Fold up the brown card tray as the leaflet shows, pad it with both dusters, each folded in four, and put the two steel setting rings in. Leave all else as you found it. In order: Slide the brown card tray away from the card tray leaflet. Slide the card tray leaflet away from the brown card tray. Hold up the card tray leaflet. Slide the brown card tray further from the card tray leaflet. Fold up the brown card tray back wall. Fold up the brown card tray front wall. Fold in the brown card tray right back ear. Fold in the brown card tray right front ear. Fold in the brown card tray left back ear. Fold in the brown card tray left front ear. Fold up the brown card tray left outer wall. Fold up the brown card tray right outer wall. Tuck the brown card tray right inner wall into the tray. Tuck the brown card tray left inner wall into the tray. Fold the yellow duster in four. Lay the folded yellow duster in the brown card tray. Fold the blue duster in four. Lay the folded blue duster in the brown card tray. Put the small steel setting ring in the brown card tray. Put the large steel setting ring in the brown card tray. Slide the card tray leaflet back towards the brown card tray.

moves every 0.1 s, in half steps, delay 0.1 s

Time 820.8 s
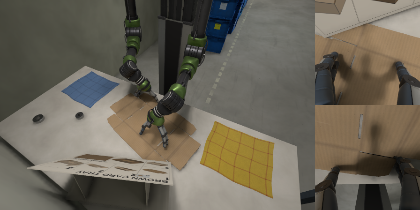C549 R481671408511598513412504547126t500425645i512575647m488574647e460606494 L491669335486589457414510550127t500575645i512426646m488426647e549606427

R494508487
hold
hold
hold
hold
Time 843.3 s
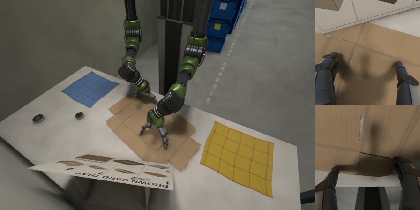C549 R480671405511599513411504546126t500425645i512574647m488574647e460606491 L491669335486589457412509547127t500575646i512426646m488426647e549606428

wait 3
R497510490
hold
hold
Lt500500501
hold
hold
R496510489
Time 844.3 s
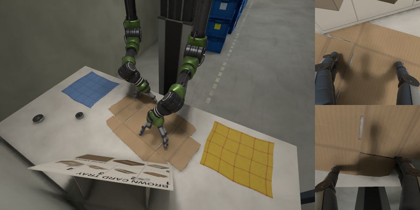C549 R480671405511599513411503546126t500425645i512574647m488574647e460606491 L491669335486589457412509547127t500575646i512426646m488426647e549606428

hold
hold
hold
Lt500500499
hold
Ri500480505
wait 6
Ri500480506 Lt500500501
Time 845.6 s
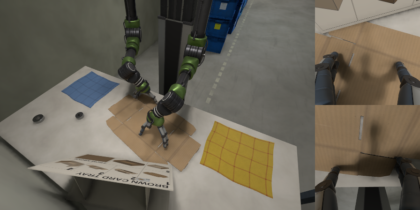C549 R480671405511599513411503546126t500425645i512574646m488574647e460606491 L491669335486589457412509547127t500575645i512426646m488426647e549606428

hold
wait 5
Ri500479506
Lt500499499
hold
hold
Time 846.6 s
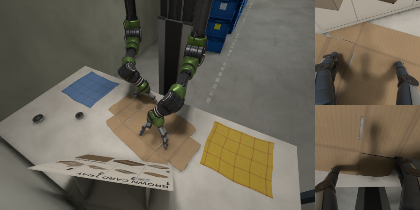C549 R480671405511599513411504546126t500425645i512574646m488574647e460606491 L491669335486589457412509547127t500575645i512426646m488426647e549606428

R497510490
hold
Lt500500501
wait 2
R496510489
hold
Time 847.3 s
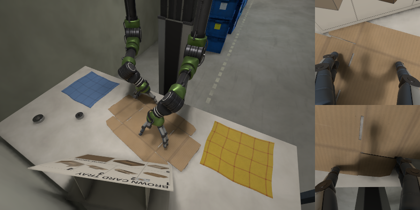C549 R480671405511599513411503546126t500425645i512574646m488574647e460606491 L491669335486589457412509547127t500575646i512426646m488426647e549606428

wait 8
Ri500479507
hold
hold
hold
hold
Ri500478505
hold
hold
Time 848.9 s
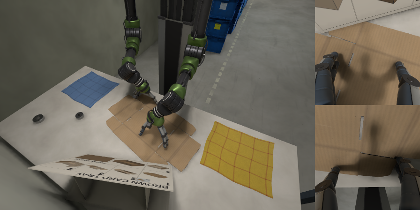C549 R480671405510599513411503546126t500425645i512574647m488574647e460606490 L491669335486589457412509547127t500575646i512426646m488426647e549606428

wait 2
L498506501499500498500
hold
Lt500500499
R496510489 Lt500501499
L499506498
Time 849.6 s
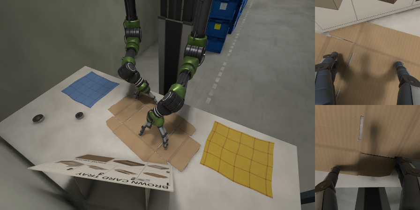C549 R479671405510599513411503546126t500425645i512574646m488574647e460606490 L491670335486589457412509547127t500575645i512426646m488426647e549606428

hold
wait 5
Ri500479506 Lt500500501
hold
hold
hold
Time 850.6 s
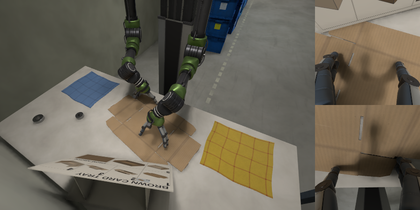C549 R479671404510599513411503546126t500425645i512574646m488574647e460606490 L491669335486589457412509547127t500575646i512426646m488426647e549606428

hold
hold
hold
Lt500500499
hold
Ri500478506
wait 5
R496510489
Lt500500501
hold
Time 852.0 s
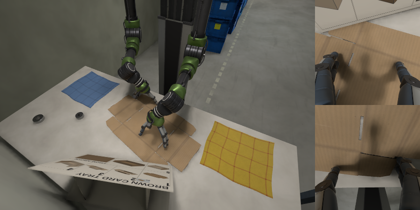C549 R479671404510599513411503546126t500425645i512574646m488574647e460606490 L491670335486589457412509547127t500575645i512426646m488426647e549606428

hold
L498506501
hold
Lt500501500
hold
Lt500501499
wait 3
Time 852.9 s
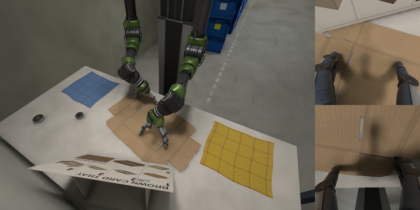C549 R479671404510599513411503546126t500425645i512574646m488574647e460606490 L491669335486589457412509547127t500575646i512426646m488426647e549606428

hold
hold
hold
hold
hold
hold
hold
Ri500477507
R496510489
hold
Ri500477506
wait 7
Ri500478505
hold
hold
Lt500499500
hold
hold
hold
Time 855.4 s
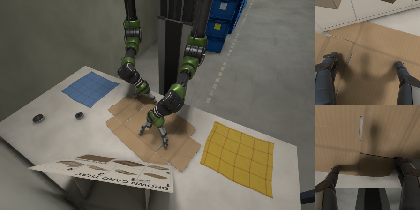C549 R479671404510599513411503546126t500425645i512574646m488574647e460606490 L491670335486589457412509547127t500575645i512426646m488426647e549606428

hold
Ri500478506
R496512489
hold
Lt500500501
hold
hold
R497510490
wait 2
Ri500478507 Lt500500499
hold
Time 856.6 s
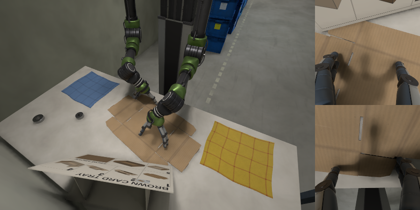C549 R479671404510599513411503546126t500425645i512574646m488574647e460606490 L491669335486589457412509547127t500575646i512426646m488426647e549606428

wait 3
R497512490
Ri500478506
hold
Lt500500501
Ri500478505
hold
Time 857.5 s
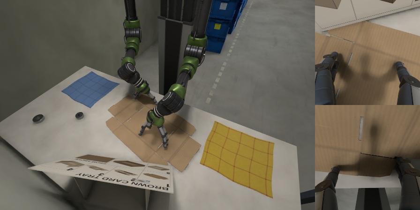C549 R479671404510599513411503546126t500425645i512574647m488574647e460606490 L491669335486589457412509547127t500575646i512426646m488426647e549606428

hold
hold
R496510489
Ri500477506
Lt500500499
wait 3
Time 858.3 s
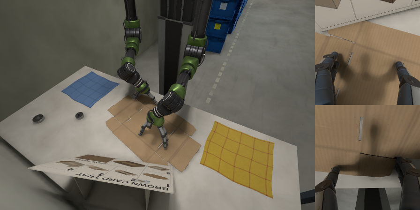C549 R479671404510599513411503546126t500425645i512574646m488574647e460606489 L491670335486589457412509547127t500575645i512426646m488426647e549606428

hold
hold
L500506500499500498500
hold
Lt500499501
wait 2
L497506499501500496500
Ri500477507
hold
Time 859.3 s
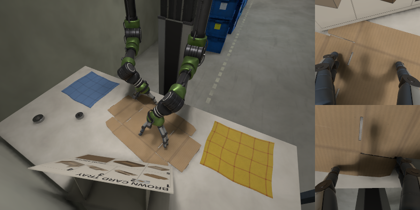C549 R479671404510599513411503546126t500425645i512574646m488574647e460606489 L491670335486589457412509546127t500575646i512426646m488426647e549606428

R497512490 L499506498
hold
hold
R497512490i500477506
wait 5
R497512490
hold
hold
Ri500477505
hold
hold
hold
hold
Ri500477506
R496512489
hold
hold
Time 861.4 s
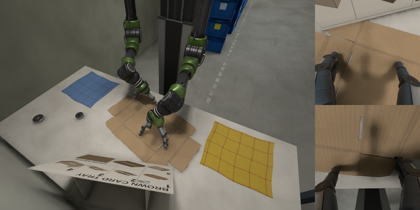C549 R479671403510599513411503546126t500425645i512574646m488574647e460606489 L491669335487589457412509546127t500575646i512426646m488426647e549606428

hold
Ri500477507
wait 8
Ri500476506
Lt500500499
hold
hold
R497512490
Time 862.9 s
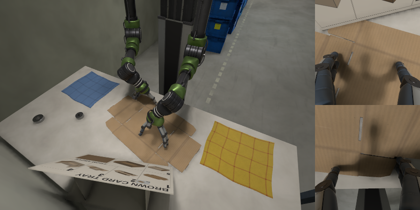C549 R479671403510599513411503546126t500425645i512574647m488574647e460606489 L491670335487589457412509546127t500575645i512426646m488426647e549606428

Lt500500501
hold
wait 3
L498506501499500498500
Ri500477506
R497512490
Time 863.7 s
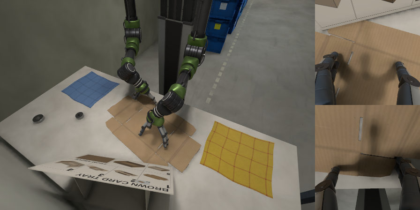C549 R479671403510599513411503546126t500425645i512574647m488574647e460606489 L491669335487589457411509546127t500575646i512426646m488426647e549606428

hold
hold
R496512489
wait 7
Ri500477505 Lt500501499
hold
R496512489
Ri500477506
hold
hold
hold
hold
Ri500477507 Lt500500501
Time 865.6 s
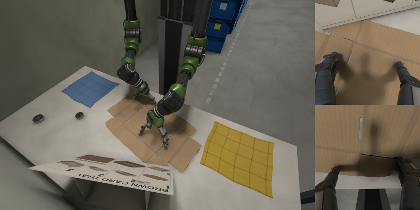C549 R479671403510599513412503547126t500425645i512574646m488574647e460606488 L491670335487589457411509545127t500575645i512426646m488426647e549606428

R496512489
hold
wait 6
Ri500476506 Lt500499499
R496512489
hold
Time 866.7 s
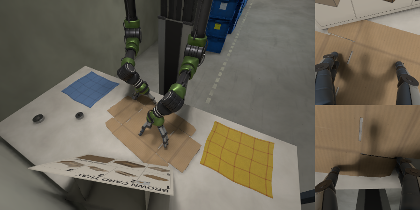C549 R479671403510599513412503547126t500425645i512574647m488574647e460606488 L491670335487589457411509545127t500575646i512426646m488426647e549606428

hold
hold
R496512489
hold
Lt500500501
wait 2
R496512489
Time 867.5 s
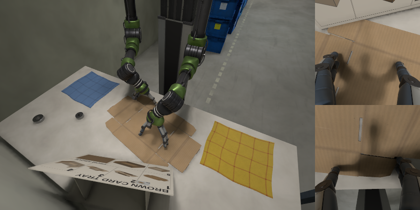C549 R478671402510599513412503547126t500425645i512574647m488574647e460606488 L491670335487589457411509545127t500575646i512426646m488426647e549606428

hold
hold
hold
hold
R496512489
hold
hold
hold
R496514487
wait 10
Ri500475506
hold
R496512487
hold
hold
hold
hold
hold
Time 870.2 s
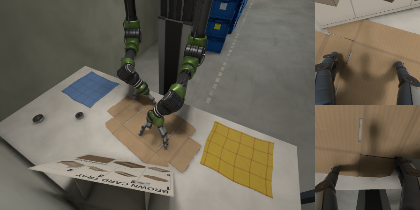C549 R478671402510599513412502547126t500425645i512575647m488574647e460606487 L491670335487589456411509545127t500575646i512426646m488426647e549606428

Ri500475507
hold
hold
hold
R494514487
hold
hold
Ri500474506
hold
hold
Lt500499499
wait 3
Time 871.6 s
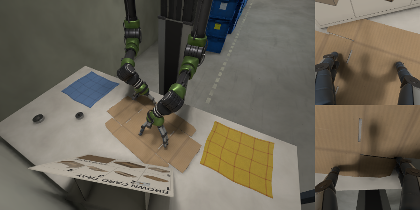C549 R478671402510599514412502547126t500425645i512574647m488574647e460606487 L491670335487589456411509545127t500575644i512426646m488426647e549606428

Lt500500501
L499504496
R496514487
hold
L497504497499500498500t500499501
Ri500475507
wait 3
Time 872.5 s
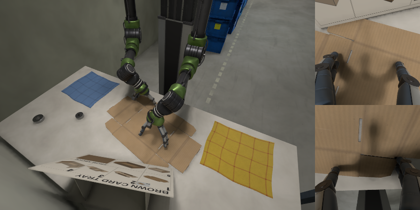C549 R478671401510599513412502547126t500425645i512574647m488574647e460605487 L491669335487589456411509545127t500575646i512426646m488426647e549606428

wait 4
R496514487i500474506
hold
hold
hold
Lt500500499
hold
hold
hold
Ri500473507
R494514487
L497504497
hold
Lt500501501
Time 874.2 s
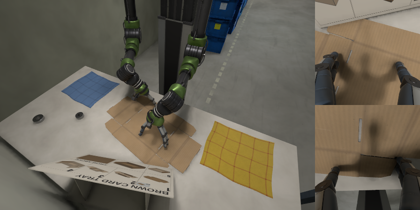C549 R478671401510599513412502547126t500425645i512574647m488574647e460605487 L491670335487589456411509545127t500575645i512426646m488426647e549606428

hold
hold
R496514487
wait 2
Lt500500499
hold
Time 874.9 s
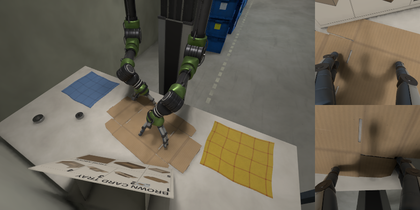C549 R478671401510599513412502547126t500425645i512574646m488574647e460605486 L491669335487589456411509545127t500575646i512426646m488426647e549606428

hold
hold
hold
hold
hold
R496514487
hold
Ri500472507 L497504497
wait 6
R494514487 Lt500501500
hold
hold
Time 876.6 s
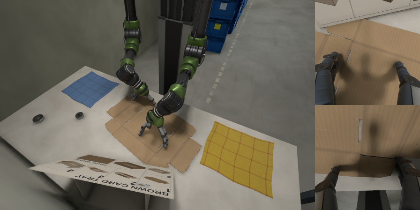C549 R477671400510599513412502547126t500425645i512574647m488574647e460605486 L491669334487589456411509545127t500575645i512426646m488426647e549606428

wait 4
L497504497
Ri500472506
R496514487
hold
L497504497499498498500
hold
hold
Lt500499500
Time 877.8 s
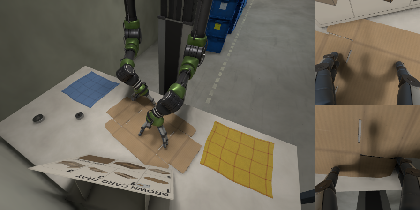C549 R477671400510599513412502547126t500425645i512574647m488574647e460605486 L490669334487589456411509545127t500575645i512426646m488426647e549606428

Ri500472507
hold
R496516487
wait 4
Lt500500501
hold
L499504496
hold
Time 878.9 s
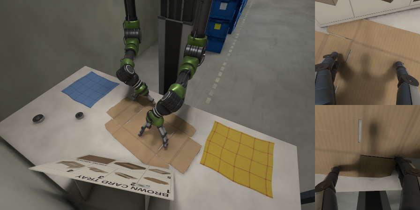C549 R477671400509599513412502547126t500425645i512574646m488574647e460605485 L491669334487589456411509544127t500575646i512426646m488426647e549606428

hold
Lt500499500
hold
Ri500471507
Lt500499500
hold
L499504496
R496514487 Lt500499500
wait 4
L499504496
hold
hold
hold
R494516489
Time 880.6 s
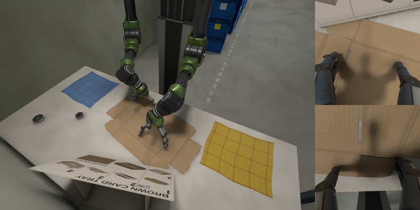C549 R477671400509599513412502547126t500425645i512574647m488574647e460605485 L491669334488589456411509544127t500575645i512426646m488426647e549606427

Lt500499501
hold
R496516487i500471507
L497504497
hold
hold
hold
L499504496
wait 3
L499504496
Ri500470507
Lt500499500
R494516487
hold
L499504496
hold
hold
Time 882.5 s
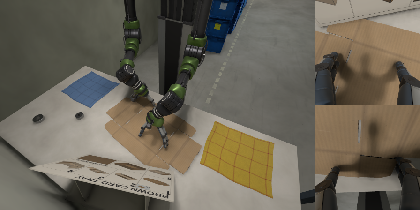C549 R477671399509599514412502547126t500425645i512574647m488574647e459605485 L491669333488589456411509544127t500575645i512426646m488426647e548606427

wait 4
Ri500471507 L497504497t500498501
hold
R496516487
L498506494
hold
L498506494499498498500
hold
hold
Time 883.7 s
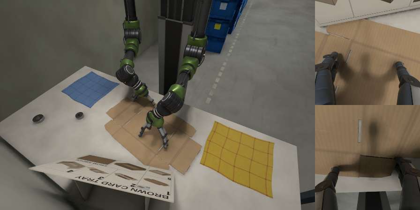C549 R477671399509599513412502547126t500425645i512574647m488574647e459605484 L491669333488589456411509544127t500575645i512426646m488426647e548606427

hold
hold
hold
hold
hold
R494516487
hold
hold
hold
L498506494
hold
hold
hold
hold
hold
R496516487
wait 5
L498506494
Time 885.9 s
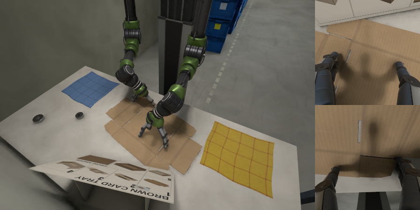C549 R477671398509599513412502547126t500425645i512574647m488574647e459605484 L491669333487589456411509544127t500575645i512426646m488426647e548606427

hold
hold
hold
R494518487
Ri500471506
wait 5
Ri500472507
L498506494
hold
hold
Lt500498501
hold
R496518487
hold
hold
hold
hold
L498506494
hold
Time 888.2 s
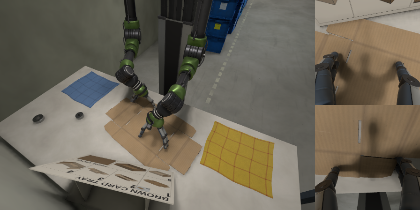C549 R477671398509599513412502547126t500425645i512575646m488574647e459605483 L491669332487589456411509544127t500575645i512426646m488426647e548606426

hold
hold
R494516487i500470507
Rt500500501
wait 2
Rt500501500
hold
L498506494
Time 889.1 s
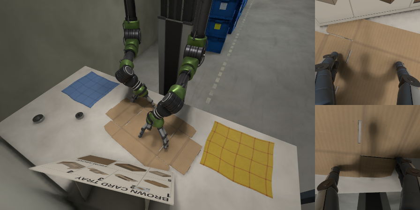C549 R476671398509599513412502547126t500425646i512574646m488574647e459605483 L491669332487589456410509544127t500575645i512426646m488426647e548606426

hold
R494518489 Lt500497501
L499506496499498498500
hold
R494518487t500500499i500470507 L498506494
L498506494
Ri500469507
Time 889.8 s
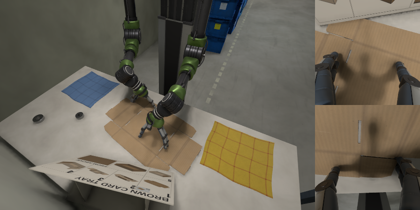C549 R476671398509599513412502547126t500425645i512574646m488574647e459605483 L491670332487589456410509543127t500575645i512426646m488426647e548606426

hold
hold
Rt500500501
hold
L498506494
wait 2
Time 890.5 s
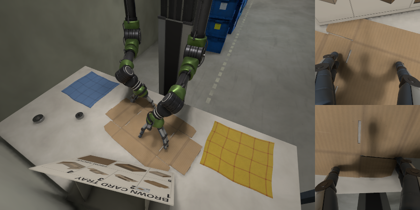C549 R476671397509599513412502547126t500425646i512574646m488574647e459605483 L491670332487589456410509543127t500575645i512426646m488426647e548606426

L500506494
hold
R494518487 Lt500497502
L498506494
hold
Rt500500499
hold
Lt500496501
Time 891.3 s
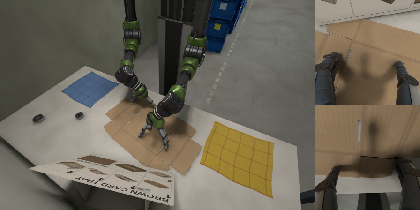C549 R476671397509599513412502547126t500425645i512574646m488574647e459605482 L491670332487589456410508543127t500576646i512426646m488426647e548606426

Ri500469507
hold
Rt500500501
hold
L500506494
hold
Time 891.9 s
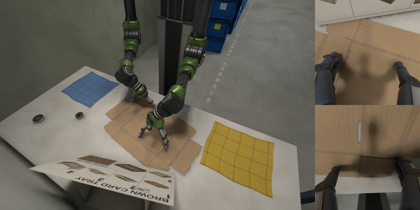C549 R476671397509599514412501547126t500425645i512574647m488574647e459605482 L491670332487589456410508543127t500575645i512426646m488426647e548606426

R494518487i500468507
L498506494
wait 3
Lt500495502
hold
Rt500500499
L500506494
hold
hold
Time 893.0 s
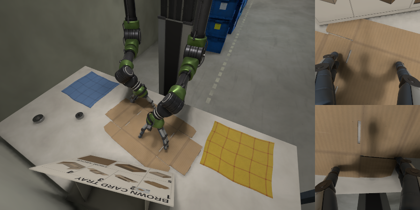C549 R476671397509599514412501547126t500425645i512574647m488574647e459605482 L491670332487589456410508543127t500575645i512426646m488426647e548606426

Rt500500501
hold
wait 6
R494518489i500469507
Rt500500499
L498506494
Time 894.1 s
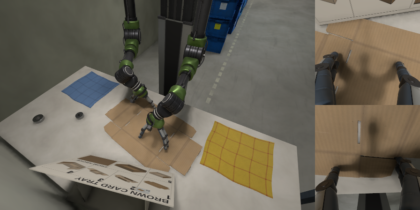C549 R476671397509599513412502547126t500425646i512574647m488574647e459605482 L491670331487589456410508543127t500575645i512426646m488426647e548605426

R496520487
hold
hold
R494518489t500500501 L500508494t500495502
hold
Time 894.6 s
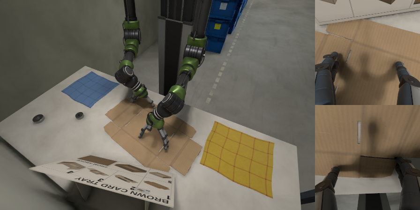C549 R476671396509599514412501547126t500425645i512574647m488574647e459605482 L491670331487589456410509543127t500575645i512426646m488426647e548605425

hold
L500508494499498496500
hold
hold
R494520487
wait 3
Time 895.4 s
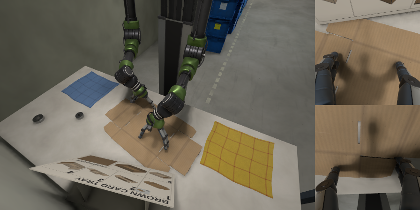C549 R476671396509599513412501547126t500425646i512574647m488574647e459605482 L491670331487589456410508542127t500575645i512426646m488426647e548605425

Rt500501499
Lt500494503
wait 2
Rt500499500
Rt500499501
Lt500494502
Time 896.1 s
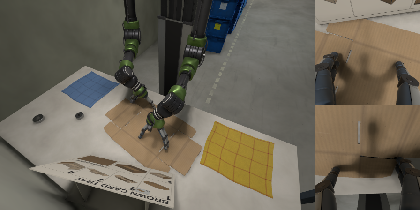C549 R476671396509599514412501547126t500425645i512574647m488574647e459605482 L491670331487589456410508542127t500575646i512426646m488426647e548605425

L498508492
Ri500470507
R494520487
Rt500501500 L500508494
hold
L500508494
hold
hold
Lt500494502
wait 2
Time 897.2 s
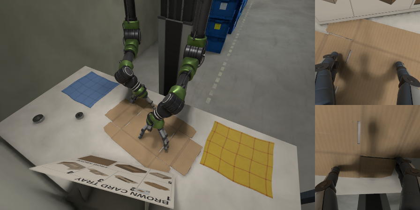C549 R476671396509599513412501547126t500425645i512574647m488574647e459605481 L491670331487589456410508542127t500575645i512426646m488426647e548605425

L500508494
R494520487
hold
hold
hold
L499508492
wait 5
R494520487
L498508494499498496500
Lt500493503
hold
hold
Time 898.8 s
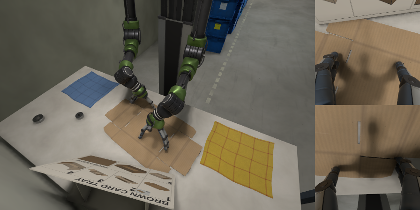C549 R476671396509599513412501547126t500425645i512574647m488574647e459605481 L491670331487589456410508542127t500575646i512426646m488426647e548605425

hold
L499508492
hold
hold
hold
R494520487
hold
hold
hold
Rt500499500 Lt500494502
hold
hold
Rt500501500 L500508494
hold
hold
hold
R494520487 L500508494
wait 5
L500510494
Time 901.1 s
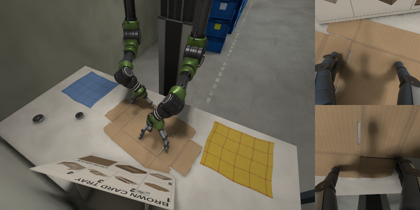C549 R475671395509599514412501547126t500425645i512574647m488574647e459605480 L491670330488589456410508542127t500575645i512426646m488426647e548605425

Lt500495503
hold
Lt500494503
L498510494
hold
R494520487
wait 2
L498510494t500494502
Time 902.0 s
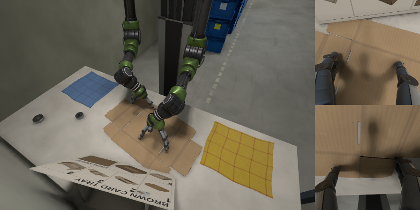C549 R475671395509599514412501547126t500425645i512574647m488574647e459605480 L491670330487589456410508542127t500575646i512426646m488426647e548605424

Rt500501501
hold
Lt500494502
Ri500469506 L500510494498498494500
hold
hold
R494522487t500501500 Lt500493502
hold
Ri500469507 L498510492
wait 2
